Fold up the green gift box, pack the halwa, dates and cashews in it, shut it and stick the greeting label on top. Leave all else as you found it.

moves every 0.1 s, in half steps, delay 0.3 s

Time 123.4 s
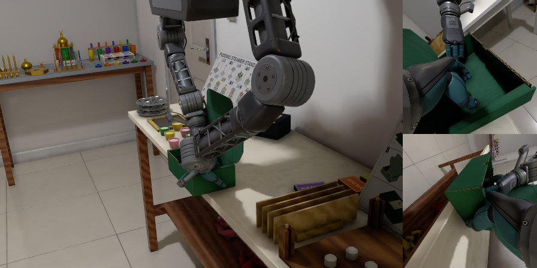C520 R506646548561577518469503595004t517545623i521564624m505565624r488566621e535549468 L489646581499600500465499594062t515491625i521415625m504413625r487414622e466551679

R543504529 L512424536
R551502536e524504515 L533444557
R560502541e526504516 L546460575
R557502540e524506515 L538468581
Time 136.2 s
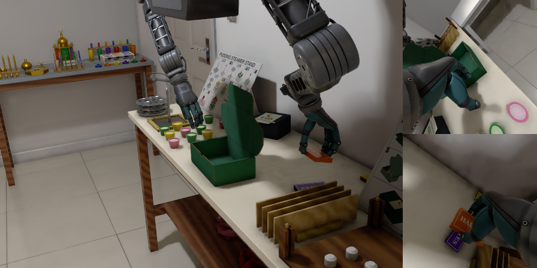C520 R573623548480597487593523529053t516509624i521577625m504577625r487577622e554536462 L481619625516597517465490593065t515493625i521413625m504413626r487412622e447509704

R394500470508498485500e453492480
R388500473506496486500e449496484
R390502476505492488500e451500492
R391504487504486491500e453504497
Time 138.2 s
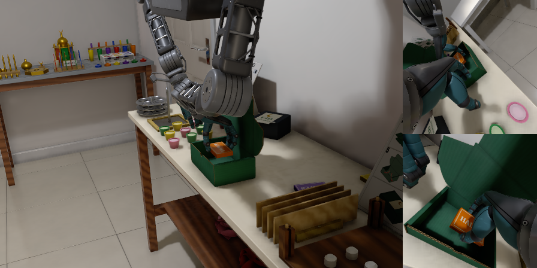C520 R506630585502600496594500535053t516509624i521577625m504577625r487577622e508560494 L481619625516597517465490593065t515493625i521413625m504413626r487412622e447509704

R500532500e505504513
R500516500
hold
hold
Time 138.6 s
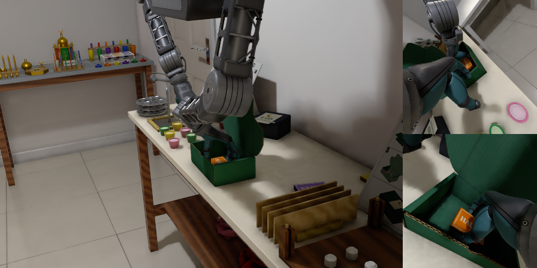C520 R506645586502600497594499535053t516509624i521577625m504577625r487577622e509562498 L481619625516597517465490593065t515493625i521413625m504413626r487412622e447509704

Rt499510500i500495500m500497500
Rt500503500i500498500m500499500r500499500
Rt500499500i500501500m500501500r500501500
Rt500497500i500503500m500503500r500504500
Rt500495500i500505500m500505500r500506500
Rt500489500i500514500m500514500r500515500
Rt500494500i500512500m500512500
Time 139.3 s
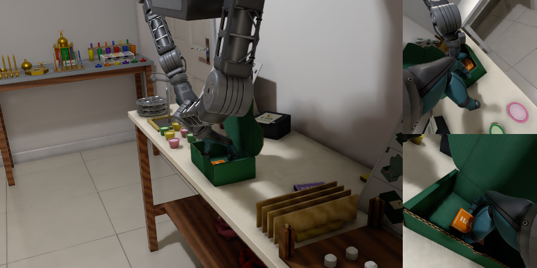C520 R506647586502600497594499535056t516508624i521578625m504578625r487577622e509562499 L481619625516597516465490593065t515493625i521413625m504413626r487412622e447509704

Rt499498500
R500498500
R500496500t499502500
R500488500
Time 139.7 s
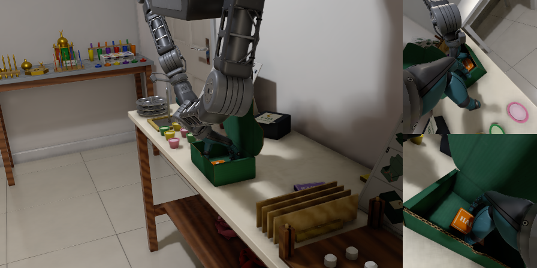C520 R506647586502600497594499535077t516499624i521591626m504591625r487591622e509562499 L481619625516597516465490593065t515493625i521413625m504413626r487412622e447509704

R500470500t500501500
R498448501
R498426501
R500416500
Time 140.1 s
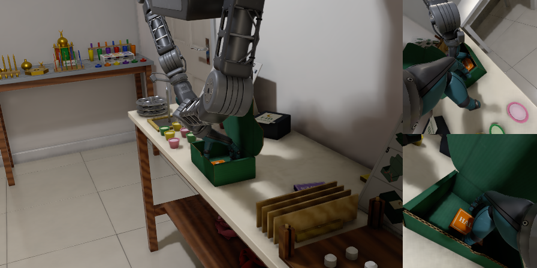C520 R506645586502600497594499535076t515501624i521592625m504592625r487593622e509562498 L481619625516597516465490593065t515493625i521413625m504413626r487412622e447509704

R501424493499494498500e507492471
R501442481497484499500
R510468450496474497500
R513488418496468497500
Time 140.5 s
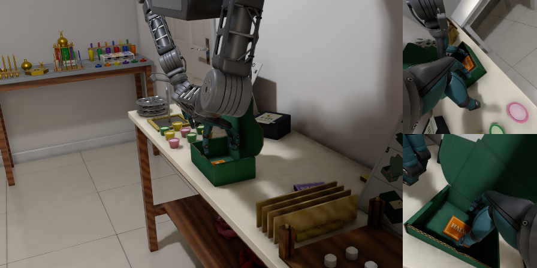C520 R506630586502600497594499535075t515501624i521592625m504592625r487593622e508560494 L481619625516597516465490593065t515493625i521413625m504413626r487412622e447509704

R517498396496468497500
R520500392496472497500e568448405
R522500391496472497500e571440411
R522500391495472498500e569432416
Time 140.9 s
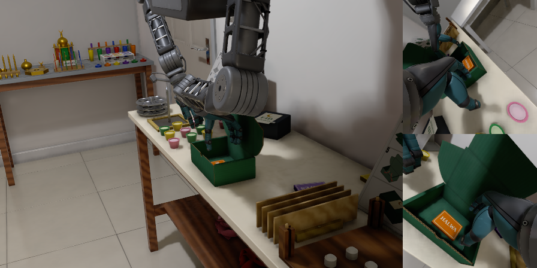C520 R508624574504600495585499552075t515501624i521592625m504592625r487593622e515556481 L481619625516597516465490593065t515493625i521413625m504413626r487412622e447509704

R522500391495470498500
R525500401497472499500
R534498428498494501500
R547496457500520504500
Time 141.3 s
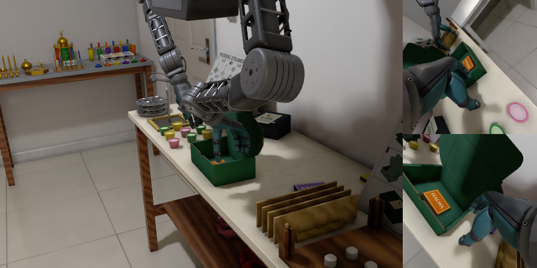C520 R513624551507600494573499569075t515501624i521592625m504592625r487593622e529544463 L481619625516597516465490593065t515493625i521413625m504413626r487412622e447509704

R563496483501536506500
R579496492501540506500
R589496498501540506500
R591498502502538508500e530494502
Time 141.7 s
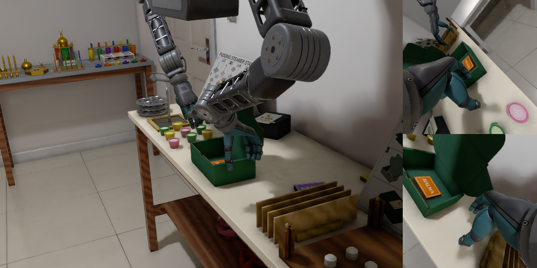C520 R519623538506600493571501570075t515501624i521592625m504592625r487593622e538532453 L481619625516597516465490593065t515493625i521413625m504413626r487412622e447509704

R598502502503536510500
R607504505504536512500
R608508508503536514500
R605512510504534516500
